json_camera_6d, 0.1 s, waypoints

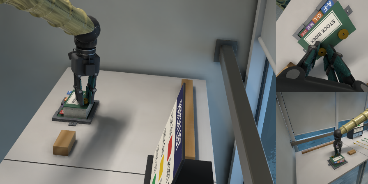R -176 16 1517, -7 92 39, 91 -11 40, 21. Base. Camera 698, 6 -92 -39
{"arm": {"position": [-0.176, 0.016, 1.517], "rotation": [-0.413, -0.381, 0.828, 0.909, -0.106, 0.404], "gripper": 0.021}, "base": [0.000, 0.000, 0.000]}

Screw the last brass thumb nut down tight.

{"arm": {"position": [-0.176, 0.015, 1.517], "rotation": [0.100, -0.379, 0.920, 0.993, 0.094, -0.069], "gripper": 0.017}, "base": [0.001, 0.000, 0.000]}
